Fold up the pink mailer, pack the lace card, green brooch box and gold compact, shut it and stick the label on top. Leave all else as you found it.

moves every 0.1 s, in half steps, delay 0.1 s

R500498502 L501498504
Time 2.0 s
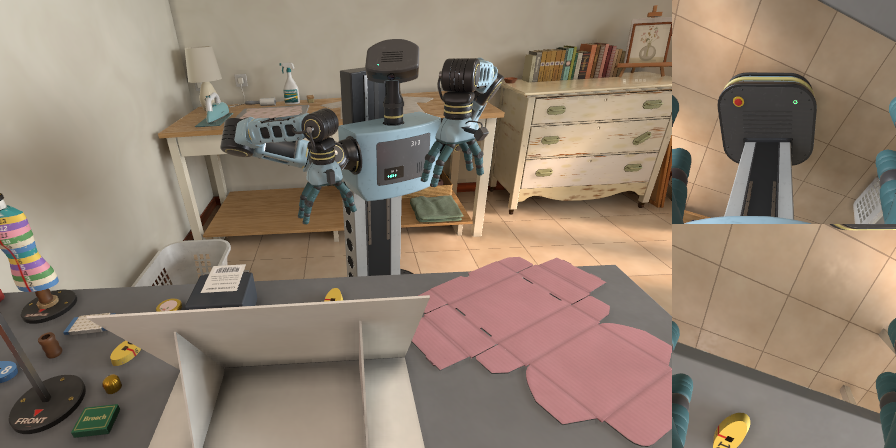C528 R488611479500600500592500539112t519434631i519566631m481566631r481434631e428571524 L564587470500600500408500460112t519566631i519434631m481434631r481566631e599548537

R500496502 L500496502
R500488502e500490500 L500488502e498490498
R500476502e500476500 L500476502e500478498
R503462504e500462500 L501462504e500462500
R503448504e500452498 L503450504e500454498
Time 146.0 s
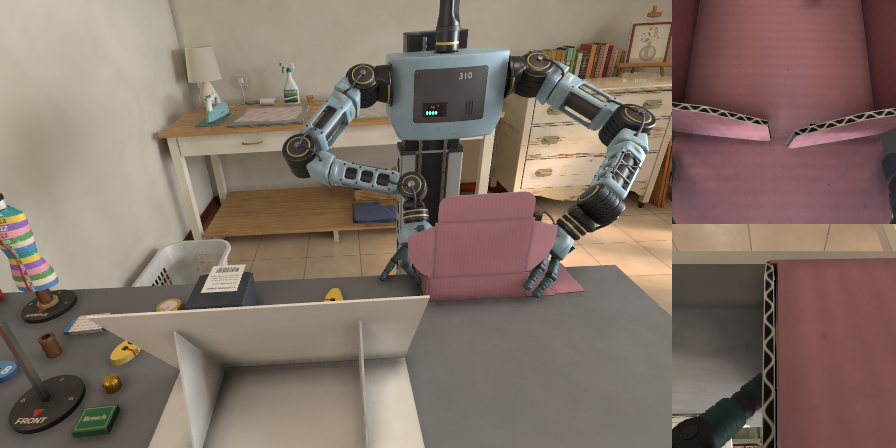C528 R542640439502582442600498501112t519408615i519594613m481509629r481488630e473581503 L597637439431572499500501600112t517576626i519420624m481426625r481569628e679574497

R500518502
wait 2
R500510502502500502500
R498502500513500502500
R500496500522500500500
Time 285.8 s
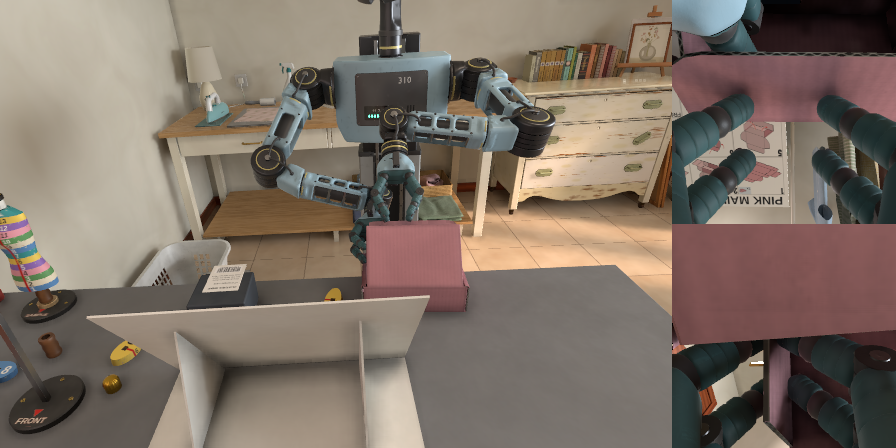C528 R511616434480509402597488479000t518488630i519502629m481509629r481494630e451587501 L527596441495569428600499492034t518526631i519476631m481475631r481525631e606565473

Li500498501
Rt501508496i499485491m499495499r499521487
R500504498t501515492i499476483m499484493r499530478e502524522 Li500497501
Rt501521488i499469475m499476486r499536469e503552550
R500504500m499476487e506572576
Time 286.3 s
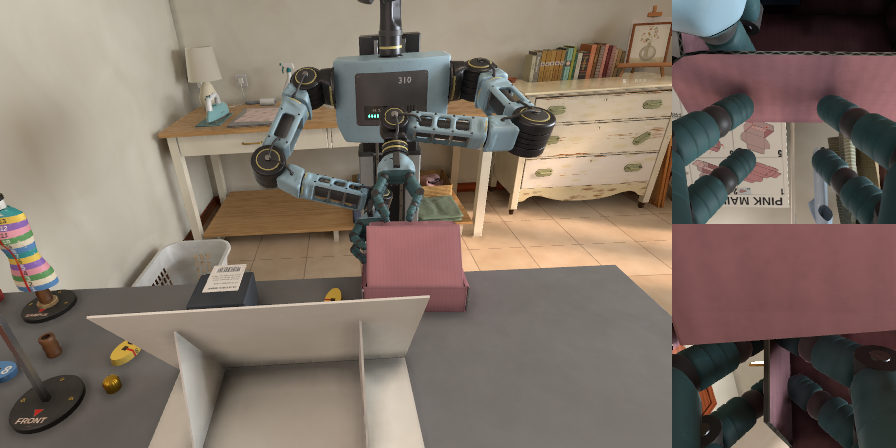C528 R511616434480509402597487479000t518489630i519502629m481508629r481494630e450587502 L528597441494569428600500492034t518526631i519476631m481475631r481525631e606565473

Ri499469474m499477487e513582591
Ri499469474m499477487e525580599 Li500496501
Ri499469474e536578603
Rm499477488e547572607
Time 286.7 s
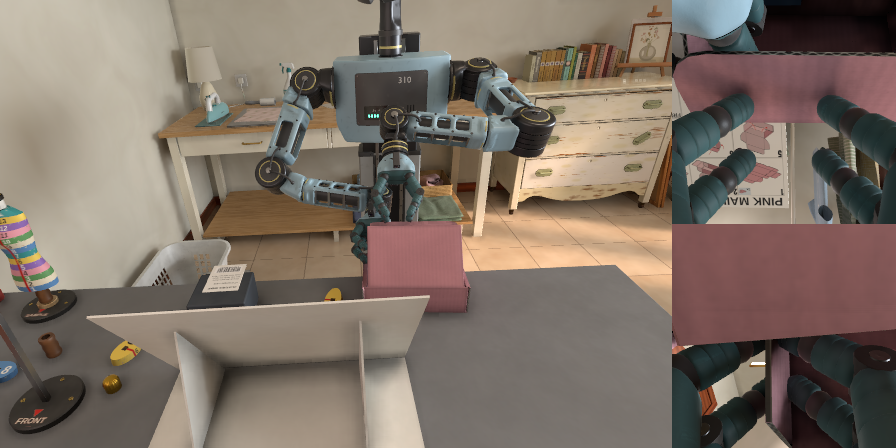C528 R511616434480509402597487479000t519489629i519502628m481507628r481495630e452599515 L527597441494569428600500492034t518526631i519476631m481475631r481525631e606565473

Re559566609
R496502503e574556610 Li500495501
Rt500516492i499474481m499482491r499531477e583546609
R496504509501494508500t500506497i500489494m500493497r500513493e560530593
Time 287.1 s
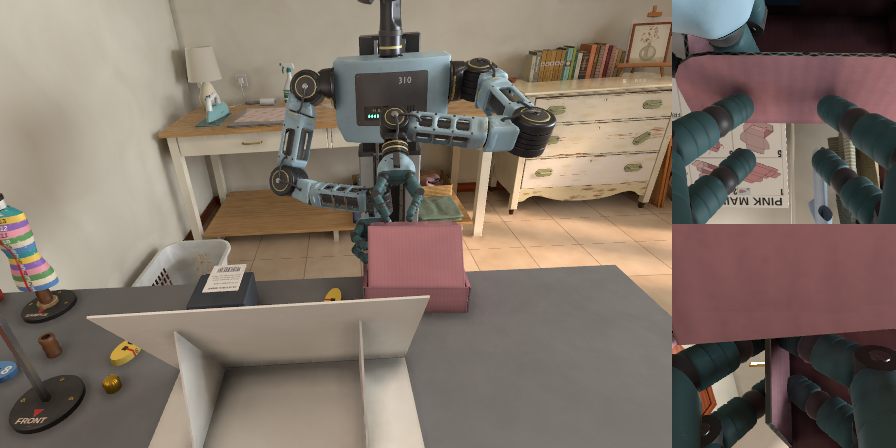C528 R511616434480509402597488479000t519489629i519502628m481507629r481495630e463611536 L528596441494569428600500492034t518526631i519475631m481475631r481525631e606565473

R497506515503484516500t500499500i500501500m500501500r500499500e517514568
R495506517504478522500t500497500i500503500m500503500r500497500
R492504522504476522500t500497500i500504500m500504500r500497500
R492502552503482518500r500499499 Li500496501
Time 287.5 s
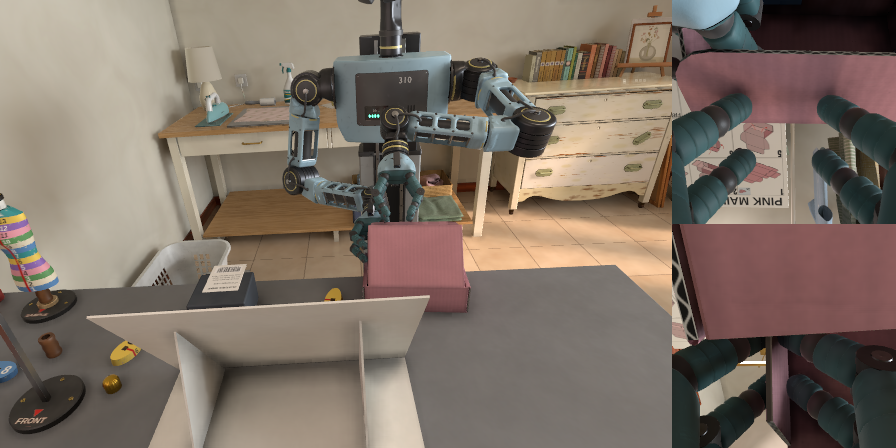C528 R511616435486509401599494485001t518487630i519504629m481509629r481491631e465613543 L528597441494569428600500492035t518526631i519474631m481475631r481525631e606565473

R490496585506486509500t500501500m500501500
R468494591520484500500
R443496576537480491500i500500499r500498500
R427500532552472484500t500500501i500505500m500501500r500495500 Li500498500
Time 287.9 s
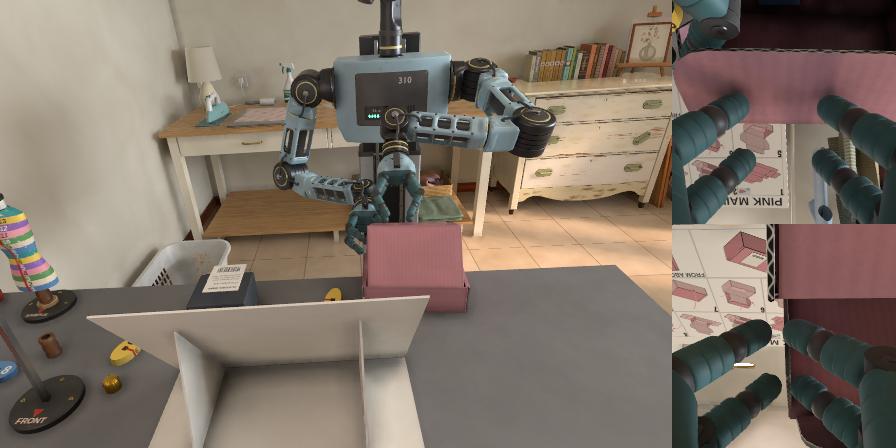C528 R509615445495512401600501495004t518486630i519507629m481511629r481491630e456611552 L528597441494569428600500492037t518526631i519473632m481475631r481525631e606565473

R427504489563466478500t500498501i500508501m500503501r500494501
R442506442566460473500t500497501i500508502m500504502r500495501 Li500499500
R458508404567458469500i500506502m500504502 Li500499500
R469510378567460465500r500498501 Li500499500
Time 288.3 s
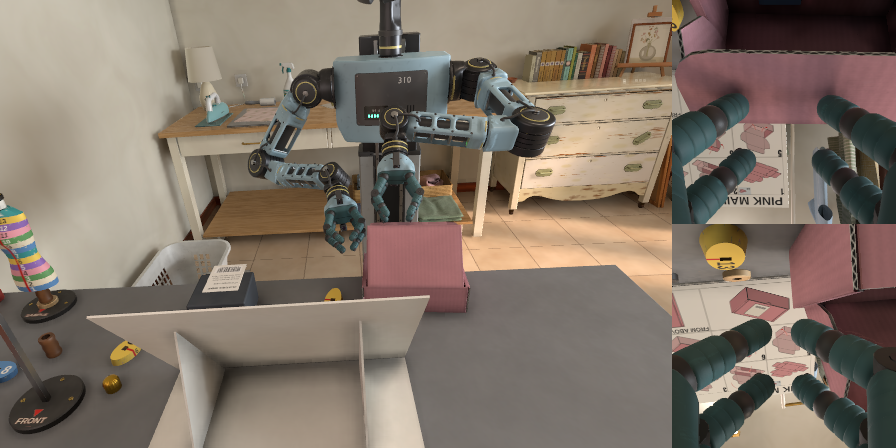C528 R498617446514541410599490511011t518485630i519513629m481513630r481486630e436600549 L527597441495569428600500492036t518526631i519473631m481475631r481525631e606565473

R475508364566464463500m500502501
R485508356562468462500 Li500499500
R499508354556472461500m500501500r500499500 Li500500501
R521512364548476463500 Li500500501
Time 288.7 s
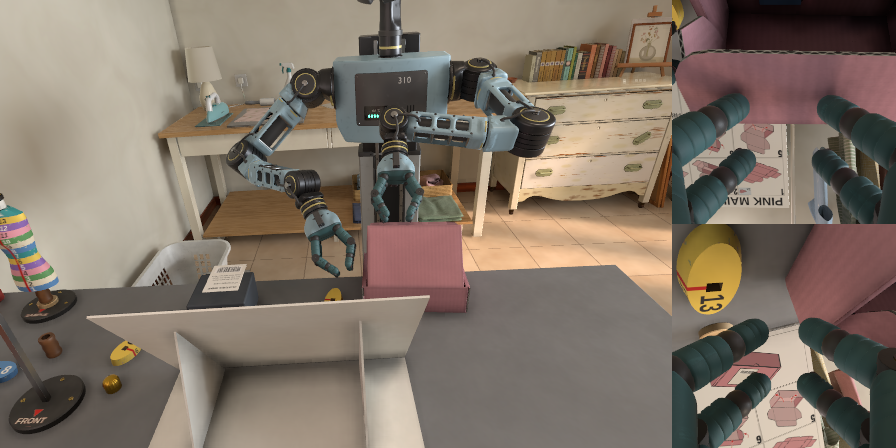C528 R495622427540565436591466522015t518484631i519516631m481516631r481484631e430589525 L527597441495569428600500492036t518526631i519473631m481475631r481525631e606565473

R547514381543480468500t500499500
R582520416534486475500
R609522449528492485500 Li500500499
R611524483527496493500
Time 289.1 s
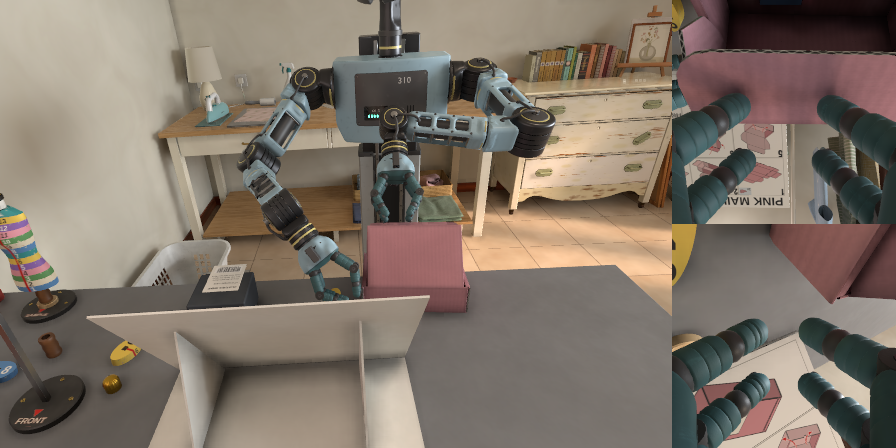C528 R503625406560569461579443521016t518483631i519516631m481516631r481483631e450584500 L527597441494569428600500492036t518526631i519474632m481475631r481525631e606565473

R599522506528500497500 Li500501499
R566516516522500500500
R537506511 Li500502500
hold
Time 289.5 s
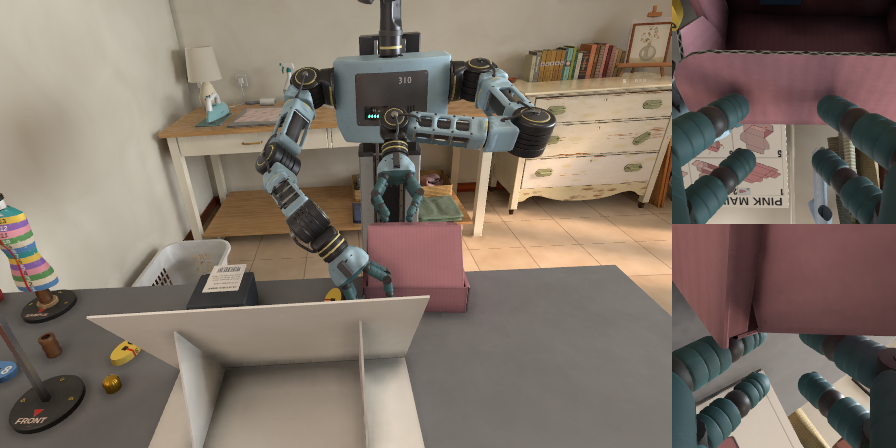C528 R517629406562573471578439513016t518483631i519516631m481516631r481483631e459583495 L528597441495569428600500492036t518526631i519473631m481475631r481525631e606565473

hold
Li500502500
hold
R501500504 L504504499
R503500506500502500500 L509516494500502500500
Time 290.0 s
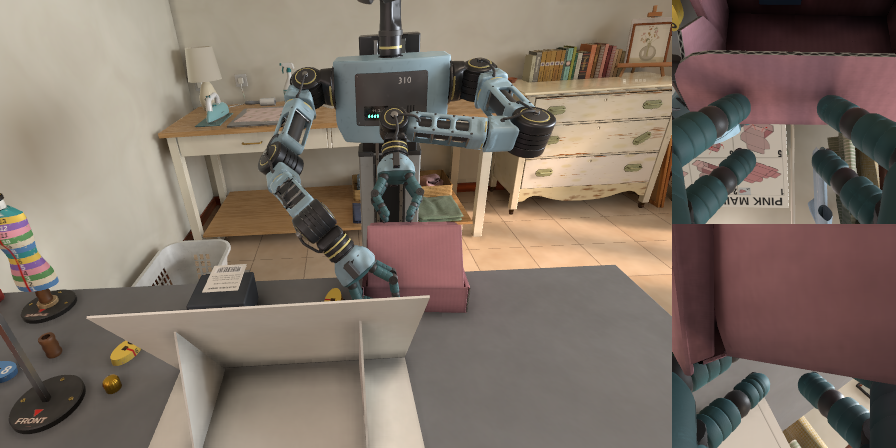C528 R518629407562573472578439512016t518483631i519516631m481516631r481483631e460583494 L527597441494569428600500492036t518526631i519474631m481475631r481525631e606565473

R503500507500504500500 L511526492500504500500i500503500
L511532492
L507534495
L504534499i500503501
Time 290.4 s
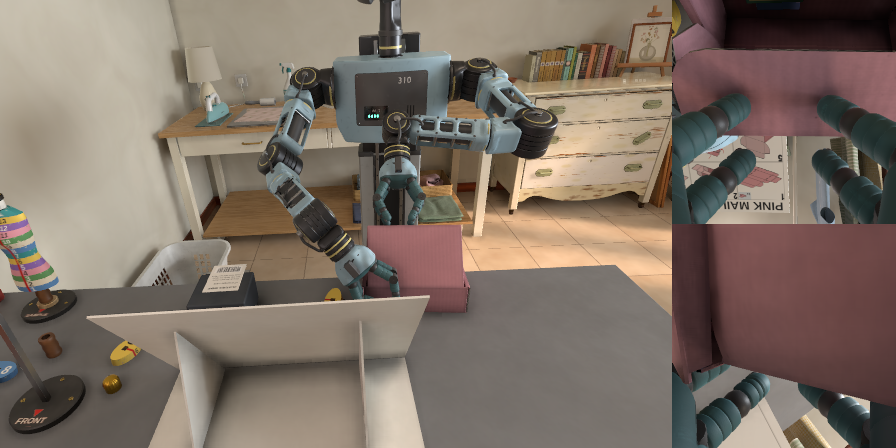C528 R518629407562573471578439511016t518483631i519516631m481516631r481483631e459583495 L528600440493569428600500491035t518526631i519474631m481475631r481525631e608566473

L502538502
Ri500501500 L503548506i500501501m500499501
L503558506
Rt500501501 L502568502500498498500i500499500r500499501
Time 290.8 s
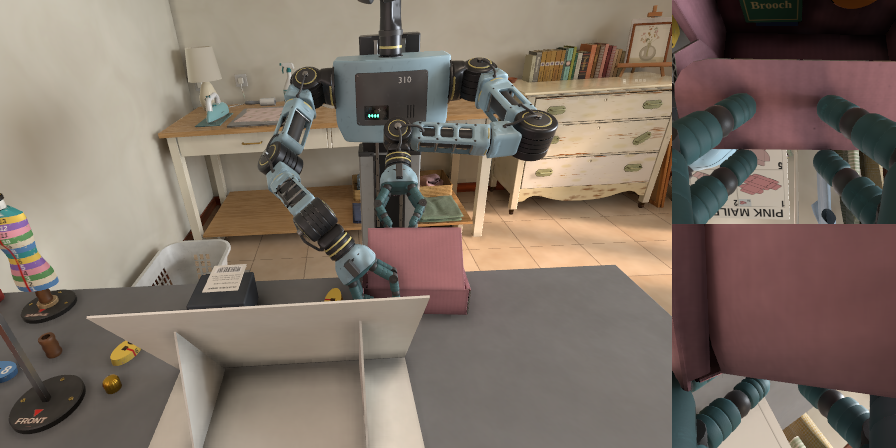C528 R518629407562573470578439511016t518483631i519515631m481516631r481483631e459583495 L529604442493568427599500490033t518526631i519477631m481476630r481526630e609569474

Ri500502501 L501572496504498499500i500498500m500498502
Ri500503501 L502568487512498498500m500497502r500498502
R501504508502496500500i500504501 L501558484526498497500i500497500m500496503
R502504510502494500500 L503550481540498495500i500496500r500497502e498500500
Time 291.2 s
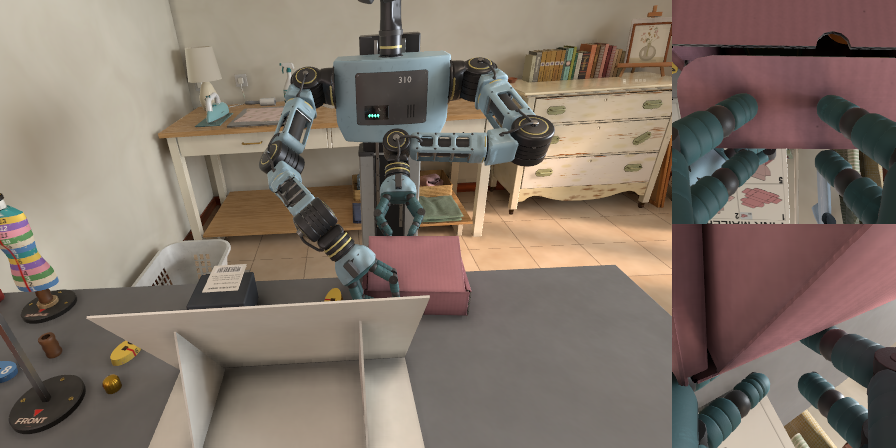C528 R518628406561573470578438510015t518483632i519515631m481516631r481483631e460583494 L529612445493569428599500490032t518526631i519478631m481477629r481527630e609572476

R493498507498494500500t501500500i500505500 L502542479552498494500m500495503
R477482496490496502500 L503526493558498493500i500495502m500499500r500499500
R460470495486500503500t500500499 L502520498560498495500i500494502m500501499
R445462500486500503500 L500516500562498494500i500495502r500501499
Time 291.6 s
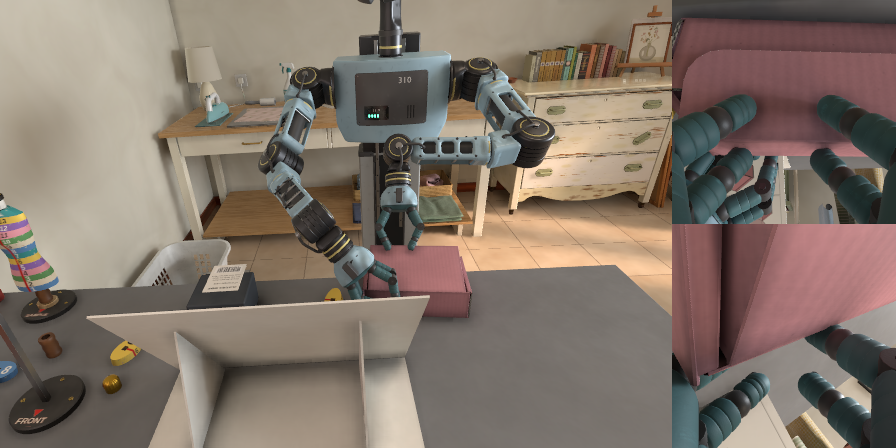C528 R517628406562573470578438512019t519483632i519519632m481516631r481483631e459583495 L529619444495585447599499490033t518526631i519476630m481472632r481524632e608572476

R436462506488500502500i500499500 L498514502562498494500m500503499
R435464510490500502500i500498500 L498512500560500495500
R435464512492500501500 L500512500558500495500i500501500m500502500r500501500
R434464514492500500500i500498500 L500510498554500494500i500502499m500502500
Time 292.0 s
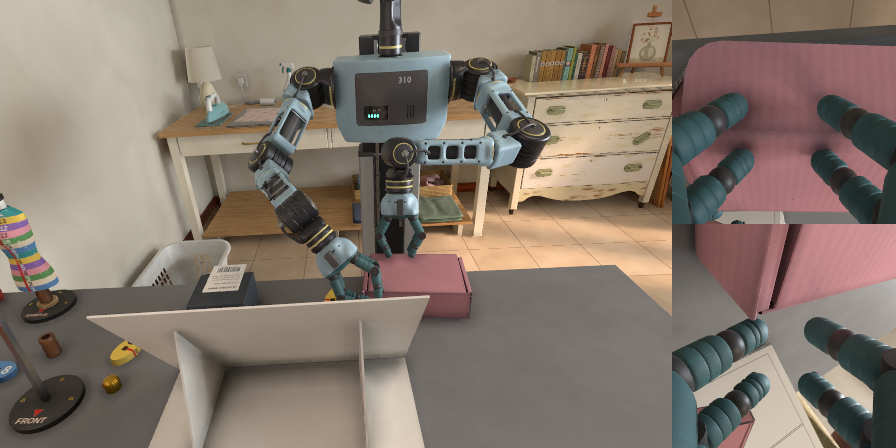C528 R508623405561571465579440516019t519484631i519519631m481516631r481483631e451583498 L529622444499598478600499491038t518526631i519472632m481474631r481525631e604572475

R443468513 L502510498546500495500
R463480509
R482490503498500500500 Li500501500m500501501
L503512506r500500501
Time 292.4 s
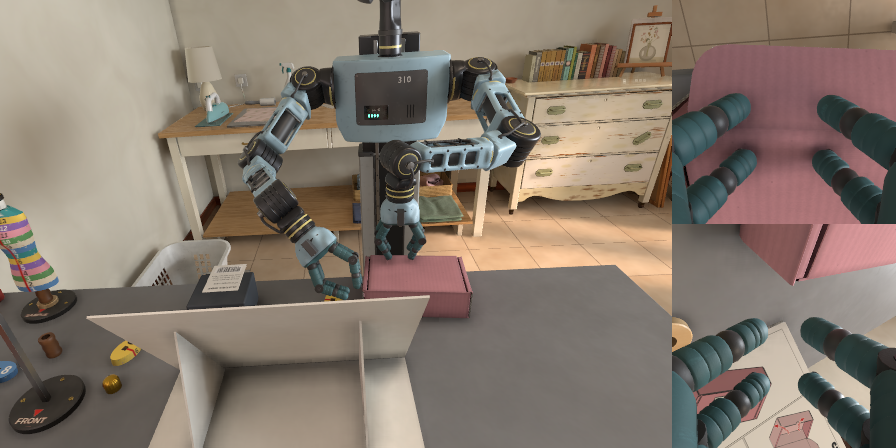C528 R498617407561570463579441518017t519484631i519517631m481516631r481483631e445582502 L529622444501600503600500491036t518526631i519474631m481475630r481526630e598571474

L503512506504500499500m500500501
hold
Lm500500501
Lm500500502r500500502
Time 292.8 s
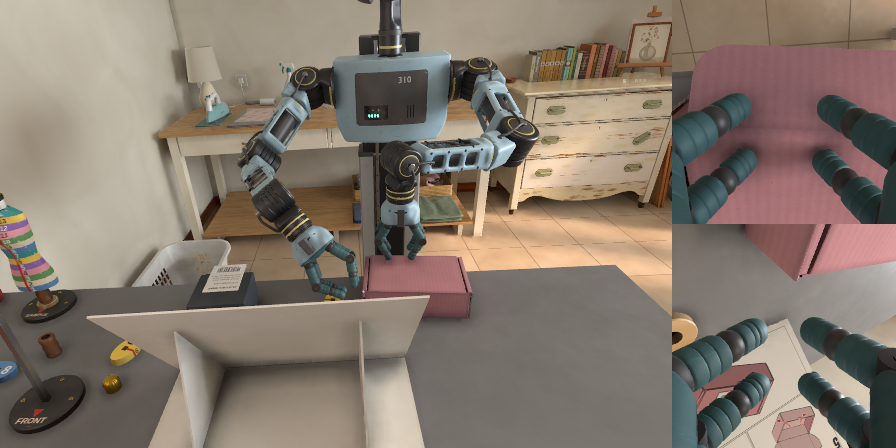C528 R498617407561570462579441518017t519484631i519517631m481516631r481483631e444582502 L529621443501600505600500491035t518526631i519474631m481475630r481526630e598571474

R504500499 L503510507m500499502
R528516489502500500500 L503494507
R559536477504502499500 L503474507
R584552470506502499500 L503454504
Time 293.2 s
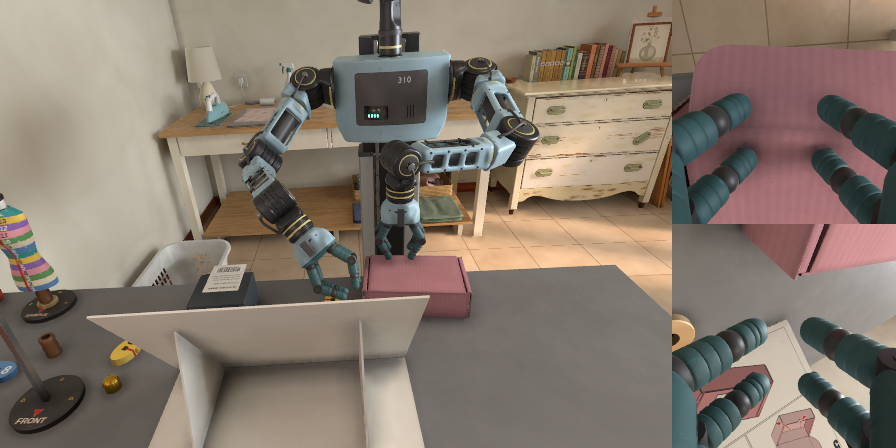C528 R501619405561570463578440517017t519484631i519517631m481516631r481483631e448582500 L529621444501600506600500491035t518526631i519474631m481475632r481525632e598571474

R592556471508502500500 L502438502500500500500m500499500
R586546484512502500500 L503434504496500501500m500500499r500500499
R573534501518502499500 L501438506492500501500
R549520509516502499500 L501446508486500501500
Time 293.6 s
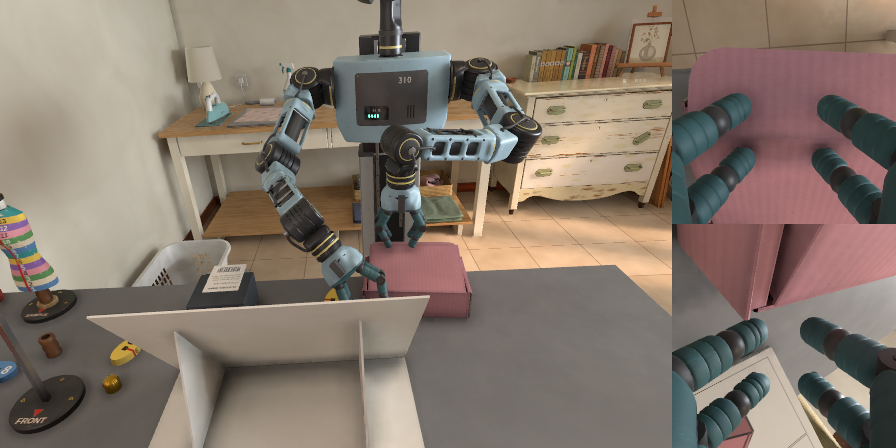C528 R515628402561572467578439513017t519484631i519517631m481516631r481483631e460582494 L529611444500600505600500490035t518526631i519474631m481475632r481525632e598567472

R526510509 L502454510480500502500
L503462514470500504500
L503470516464502505500e530488498
L503478518458502504500e535488500
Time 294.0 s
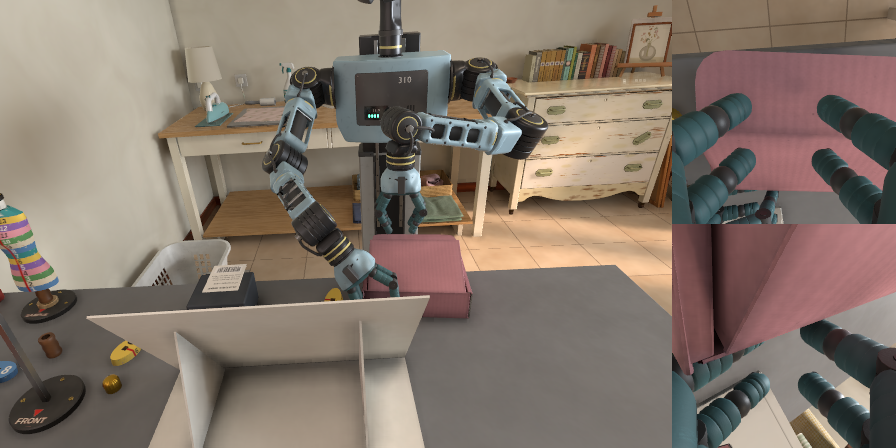C528 R518629403561573470578438510017t519484631i519517631m481516631r481483631e463581493 L529605445499600493600500490035t518526631i519474631m481475631r481525631e601565472

L505480517456502504500
L505482517454502505500
L504484520454502505500
L504484520452500505500
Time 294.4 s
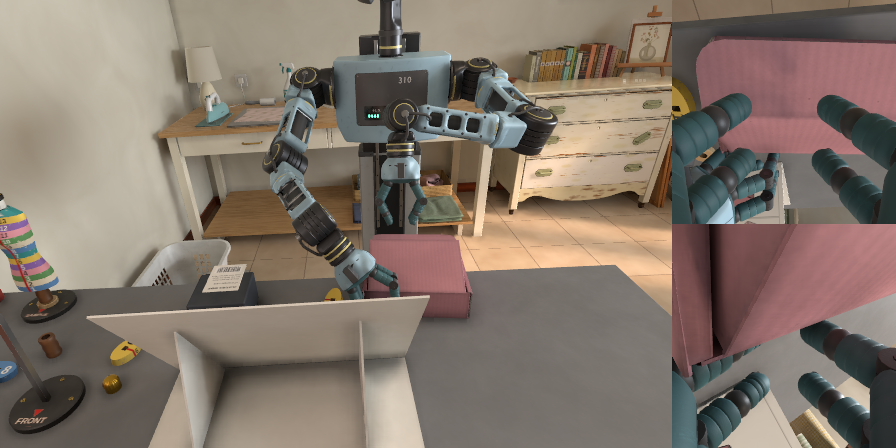C528 R518629403561573470578438510017t519484631i519517631m481516631r481483631e463582493 L530601447497594466599499489035t518526631i519474631m481475631r481525631e607564472

L504484520452500507500
L503484518452502507500
L503484518454502506500
L503488514466502504500
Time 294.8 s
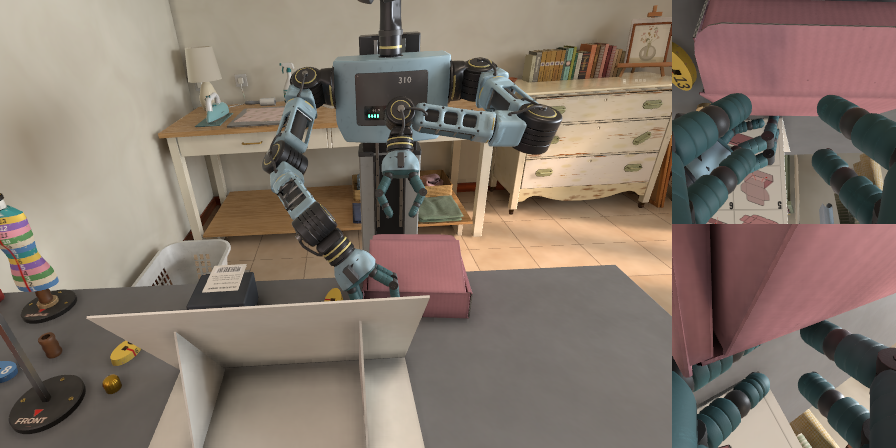C528 R518629403561573470578438510017t519484631i519517631m481516631r481483631e463582493 L530599449494583445599500489035t518526631i519474631m481475631r481525631e609563473

hold
hold
hold
hold
